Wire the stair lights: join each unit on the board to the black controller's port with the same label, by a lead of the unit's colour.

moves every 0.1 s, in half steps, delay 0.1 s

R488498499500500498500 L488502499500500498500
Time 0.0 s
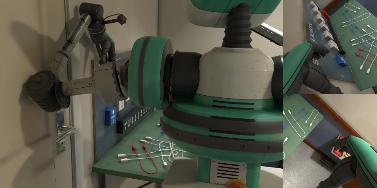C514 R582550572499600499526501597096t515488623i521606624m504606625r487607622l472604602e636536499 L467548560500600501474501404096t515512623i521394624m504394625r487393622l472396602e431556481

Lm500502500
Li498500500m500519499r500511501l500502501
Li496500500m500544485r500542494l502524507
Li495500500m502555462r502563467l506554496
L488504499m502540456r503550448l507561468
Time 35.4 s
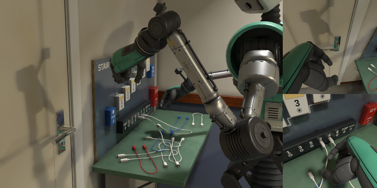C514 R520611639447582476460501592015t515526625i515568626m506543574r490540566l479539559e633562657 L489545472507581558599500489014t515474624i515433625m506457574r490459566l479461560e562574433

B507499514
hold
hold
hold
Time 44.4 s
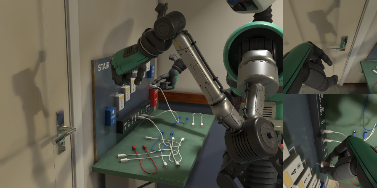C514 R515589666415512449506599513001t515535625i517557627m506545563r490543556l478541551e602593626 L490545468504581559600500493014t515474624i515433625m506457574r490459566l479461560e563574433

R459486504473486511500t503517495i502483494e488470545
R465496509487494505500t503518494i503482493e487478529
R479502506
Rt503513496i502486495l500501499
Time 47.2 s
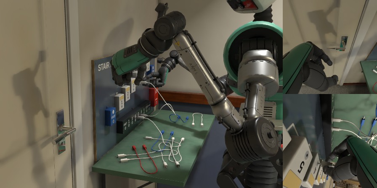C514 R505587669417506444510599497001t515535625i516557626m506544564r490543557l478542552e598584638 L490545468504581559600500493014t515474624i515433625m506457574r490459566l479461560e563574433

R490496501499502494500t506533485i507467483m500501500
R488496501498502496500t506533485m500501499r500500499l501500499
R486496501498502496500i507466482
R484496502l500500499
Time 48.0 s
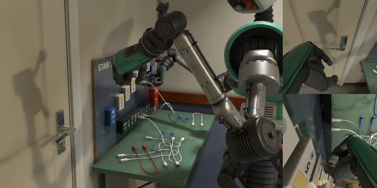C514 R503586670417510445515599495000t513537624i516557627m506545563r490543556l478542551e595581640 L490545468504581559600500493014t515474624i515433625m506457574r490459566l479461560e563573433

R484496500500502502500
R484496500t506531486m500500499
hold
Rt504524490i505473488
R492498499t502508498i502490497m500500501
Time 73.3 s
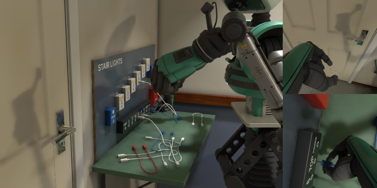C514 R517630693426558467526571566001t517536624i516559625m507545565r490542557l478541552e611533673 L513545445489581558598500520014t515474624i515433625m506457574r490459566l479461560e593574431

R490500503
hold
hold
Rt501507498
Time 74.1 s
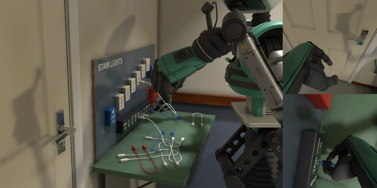C514 R515630694426560468528570565000t516537624i516559625m507545564r490542557l478542552e609533674 L513545445488581558598500520014t515474624i515433625m506457574r490459566l479461560e593574431

R482496500t504522491i504478490
R482496500t504525490i505475489
R480496500t504527488i504472486
R478494500t506528487i504470485
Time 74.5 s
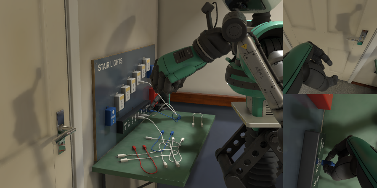C514 R514630694427560468530570564000t515538624i516559625m507545563r490543556l478542551e607534674 L513545445488581558598500520014t515474624i515433625m506457574r490459566l479461560e593574431

R478496500i506471486
hold
hold
hold
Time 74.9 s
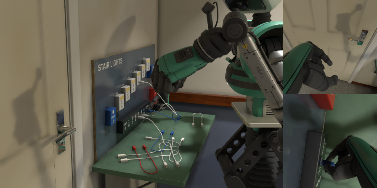C514 R512630694427561468530570564000t515538624i516559625m507545563r490543556l478542551e606534674 L513545445488581558598500520014t515474624i515433625m506457574r490459566l479461560e593574431

hold
R486498497
R486500497
R494500497
R500502498
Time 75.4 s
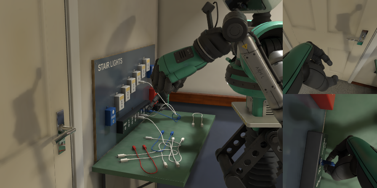C514 R513630694427560468530570564000t515538624i516559625m507545563r490543556l478542551e606534674 L513545445488581558598500520014t515474624i515433625m506457574r490459566l479461560e593573431

R504502498
R508502499500500500500
hold
hold
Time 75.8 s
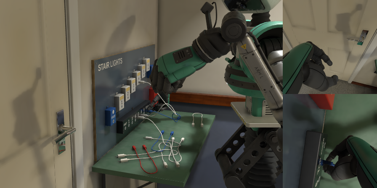C514 R513630694427560468529571565000t517538624i516559625m507545563r490543556l478542551e607534674 L513545445488581558598500520014t515474624i515433625m506457574r490459566l479461560e593574431

hold
R506500501t503515495i503485495
Rt499500500i500500501
R508498503t500499500i500501500
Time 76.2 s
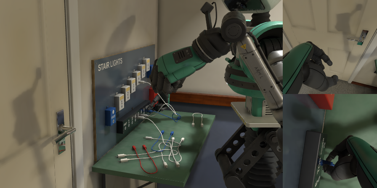C514 R513630694427560468529571565001t517537624i516560626m507545563r490543556l478542551e607534674 L513545445489581558598500520014t515474624i515433625m506457574r490459566l479461560e593574431

R510494503t500499499i499501499
R520478506502502498500t500499499i500501499
R536456505503506494500t500498500i500503500
R559432488508518481500t499491500i499507500m500498503r500498503l500499501e573484495
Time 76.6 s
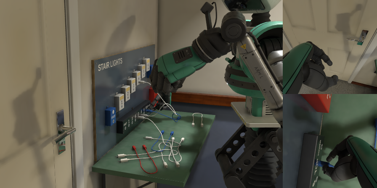C514 R518625695427562470532569565003t517535624i516562625m507545563r490543556l478542551e613532673 L513545445489581558598500520014t515474624i515433625m506457574r490459566l479461560e593574431

R575414469513534465500i499505500m500497505r500499504l501498505e573488489
R574414457515546453500t498494500m500499507r500498506l500499504e539494492
R567428450511550447500r500499503l500499503
R557442447501552446500m500500503r500500502l500500502
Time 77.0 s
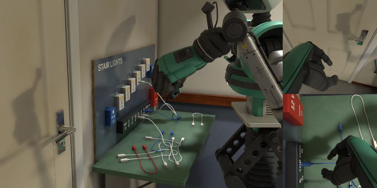C514 R534609688445583496569548554013t515527624i515567625m507543570r490541562l478540555e622530672 L513545445488581558598500520014t515474624i515433625m506457574r490459566l479461560e593574431

R549450446493554447500m500500502r500500502
R544458438485556448500m500500502l501500502
R541466428480558454500m499500502r500500502
R535478405477558464500m499500502r500500502l500500502
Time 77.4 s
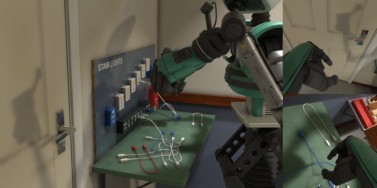C514 R545601675477597503596522517013t515527624i515567625m507542572r490541564l479539558e612531673 L513545445489581558598500520014t515474624i515433625m506457574r490459566l479461560e593574431

R525494384476554474500m500501502l500500502
R506516372485542489500r500499501
R488534368496528502500r500499501
R473546367505514507500
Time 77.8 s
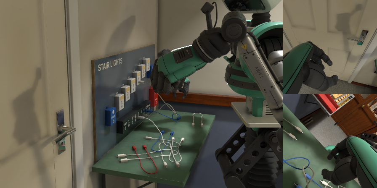C514 R547603650486599499598513485014t515527624i515567625m507543574r490540566l478539559e604532674 L513545445488581558598500520014t515474624i515433625m506457574r490459566l479461560e593574431

R460552368511506507500e403518489
R448552370520500504500e368522471
R436550375526494498500e339528444
R425550382533488491500
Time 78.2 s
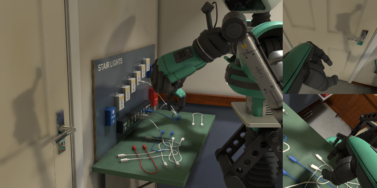C514 R536614624485598514598517487014t515527624i515567625m507543574r490540566l478539560e577537668 L513545445488581558598500520014t515474624i515433625m506457574r490459566l479461560e593573431

R418550392537482487500
R413548399542476486500
R413550405546474486500
R422556414543474488500e404536310
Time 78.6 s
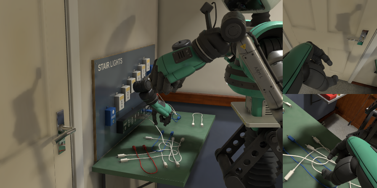C514 R518624604491591541600507506014t515527624i515567625m507543574r490540566l478539560e544546638 L513545445489581558598500520014t515474624i515433625m506457574r490459566l479461560e593573431

R435566427539476490500e438528309
R452560453526482496500e470528350
R476552478512490501500
R492534495
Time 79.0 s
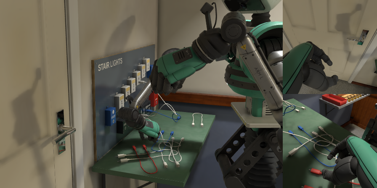C514 R507636594490581558598499518014t515527624i515567625m507543574r490540566l478539560e536553607 L513545445489581558598500520014t515474624i515433625m506457574r490459566l479461560e593573431

R498516500500498502500
hold
R500500500500500500500
hold
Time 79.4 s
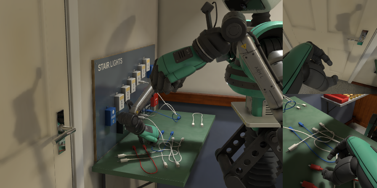C514 R507638594489581558598500519014t515527624i515567625m507543574r490540566l478539560e536554606 L513545445489581558598500520014t515474624i515433625m506457574r490459566l479461560e593574431

hold
R497508512t500503499i500496499
R491518527500498500500t500499500i500500501
R486530537t501504499i501496499
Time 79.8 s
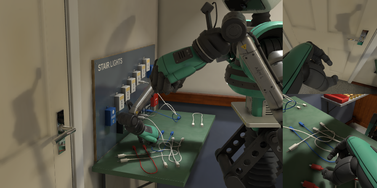C514 R506640596489581558598500519012t515528624i515565625m507543574r490540566l478539560e536555606 L513545445489581558598500520014t515474624i515433625m506457574r490459566l479461560e593574431

R486538537498496500500t501515496i502485495m500500498r500500498l501500498
R491536527t500501501i499500500m499500500r499500500l501500500
R495524514t500503500i500496500r500500499l500500499
R500512504t500492503i499509503r500500501l500500501
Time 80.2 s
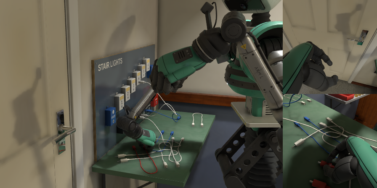C514 R504647602488582557598499521004t515533623i516561624m506543574r490540565l479539559e538559605 L513545445489581558598500520014t515474624i515433625m506457574r490459566l479461560e593574431

Rt500495501m500500501
Rt499494501i499506501
Rt498494501i499505501
Rt498498501i499502501
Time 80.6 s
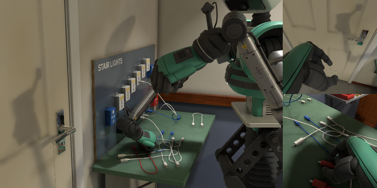C514 R504647602488581557598500521009t516530624i516564625m506543575r490540566l479539559e538559605 L513545445488581558598500520014t515474624i515433625m506457574r490459566l479461560e593574431

R500504500t499504500i500497500
R500506500i500495500
Rt499505500i500494500
Rt498504500i500494500
R498506502t499504500i501493499
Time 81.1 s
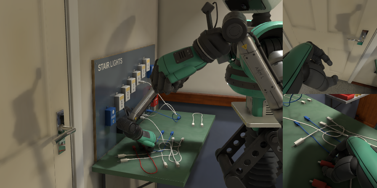C514 R505647602488581557598499521004t516534624i516561626m506543575r490540566l479539559e538559605 L513545445488581558598500520014t515474624i515433625m506457574r490459566l479461560e593574431

Rt499505500i501492499
Rt499503499i500494498
Rt499508497i501489496m500500498r500501498l500500498
Rt500513495i502484494m500500497r500500497
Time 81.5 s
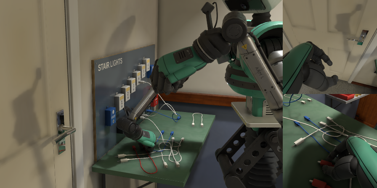C514 R505647602488581557598499521001t516535625i516559626m506543574r490540566l479539559e538559605 L513545445488581558598500520014t515474624i515433625m506457574r490459566l479461560e593574431

Rt500514495m500500497r500500497l501500497
Rt500515495i503484494m500500497r500500497
Rt500514495m500500497r500500497l501501498
Rt500515495m500500497r500500497l500500498
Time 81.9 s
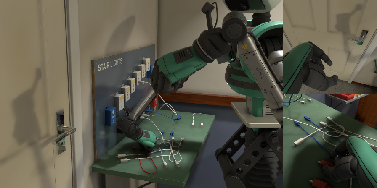C514 R504647602488581557598499521000t516536624i516558626m506544571r490540562l479540556e538559605 L513545445488581558598500520014t515474624i515433625m506457574r490459566l479461560e593574431

R500494500t501522491i504476490m500500497r500500497l500500498
R502480500t501524490i504474488m500500497l500500498
R511452509492506501500t502520492i504478491m500500497r500501497l500501498
R530424519482514502500t501513496i503486495m500500497l500501498
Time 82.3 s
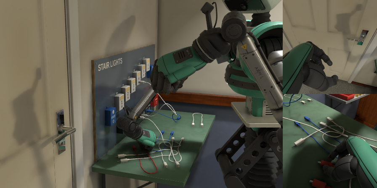C514 R505644602488582556598500521000t516536624i516557626m506544567r490540559l479540554e537555610 L513545445489581558598500520014t515474624i515433625m506457574r490459566l479461560e593574431

R551414539471524505500m500500497l500501498
R567424557461530506500t501515495i503484494r500501499
R578438568455532510500t502518493i503481492m500501498l500501499
R583448574452532514500t502521492i502479491r499501499
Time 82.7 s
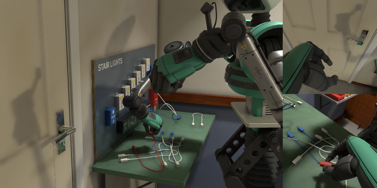C514 R516629610492592538600508503000t515535624i517558626m506544564r490541557l478541551e547541644 L513545445489581558598500520014t515474624i515433625m506457574r490459566l479461560e593574431

R585454578456530516500t503523491i502477490r499501499
R583458582462524516500t505525490i498475488r499501499
R578462584469514513500t510523490i495477488
R570464587473506511500t514523490
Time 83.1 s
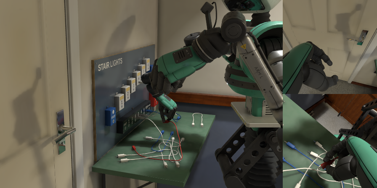C514 R533619626484598512596518481000t508537623i518556626m506545563r490542556l478542551e580534669 L513545445489581558598500520014t515474624i515433625m506457574r490459566l479461560e593574431

R563468594481496508500t515525489i504477489r500501500
R557472600488488503500
R551474601494480499500
R542476604500474498500t501526489
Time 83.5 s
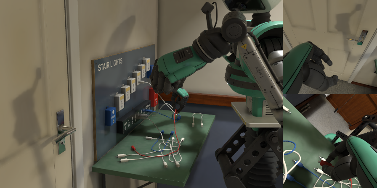C514 R546613645478598498596521483000t522536624i516557626m506545563r490543556l478542551e607532674 L513545445488581558598500520014t515474624i515433625m506457574r490459566l479461560e593574431

R532482608510464501500
R518490610517456508500t496524490e555504493
R502500607521450516500e553506493 Le496504498
R487508597524446524500e551504491
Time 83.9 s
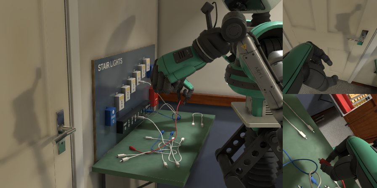C514 R552610667475597498596525511000t522537624i516557626m506545563r490543556l478542551e620533672 L513545445489581558598500520014t515474624i515433625m506457574r490459566l479461560e592574431

R470514586523446534500e551498489 Le500498502
R461522575518448542500
R452528566512450545500t496524490i505475488
R446536563505452549500
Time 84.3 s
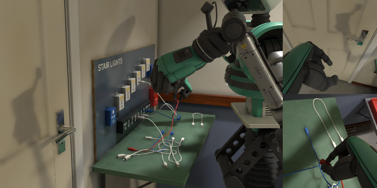C514 R546613685451587496575544549000t521537624i516557626m506545563r490543556l478542551e630532669 L513545445488581558598500520014t515474624i515433625m506457574r490459566l479461560e592574431

R436544562497452550500
R428552563491454547500
R428554559490464539500
R435554552491476529500
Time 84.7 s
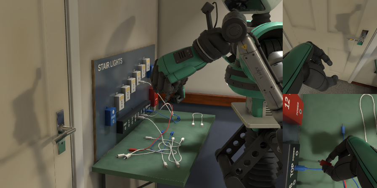C514 R532622697430566474537565566000t518536624i516557626m506545563r490543556l478542551e625533671 L513545445488581558598500520014t515474624i515433625m506457574r490459566l479461560e592574431

R448546537494486518500
R464534523e433500512
R479520510
R492510501
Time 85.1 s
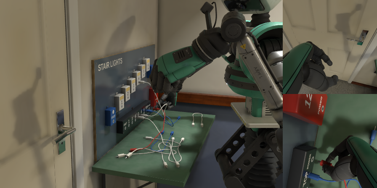C514 R522630703426557465523571567000t518536624i516557626m506545563r490543556l478542551e613534673 L513545445489581558598500520014t515474624i515433625m506457574r490459566l479461560e592574431

Rt498517494i503481493
Rt497510497i502487496r500500499
hold
Rt499511496
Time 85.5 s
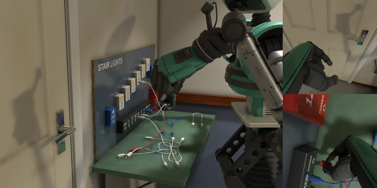C514 R522631703426558465524571567001t515535624i516558626m506545563r490543556l478542551e612534673 L513545445489581558598500520014t515474624i515433625m506457574r490459566l479461560e592574431

Rt501512496i502488495
R498500500
hold
hold
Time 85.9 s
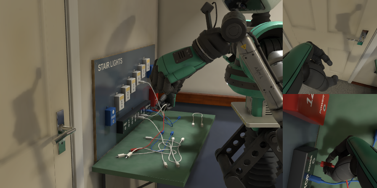C514 R521631703426558465524571567001t514535624i516557626m506545563r490543556l478542551e612534673 L513545445489581558598500520014t515474624i515433625m506457574r490459566l479461560e592574431

hold
R496494502499504494500
R491490505497510490500t502513496i502489496
R487492507
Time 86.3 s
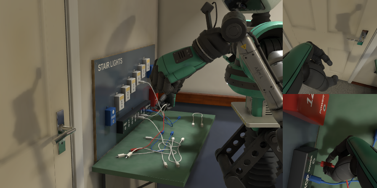C514 R521631704427559466527570566001t514535624i516557625m506545563r490543556l478542551e611534673 L513545445489581558598500520014t515474624i515433625m506457574r490459566l479461560e592574431

R487496505
R490498503
R490498503
R492498501500500500500t503514495i502487496
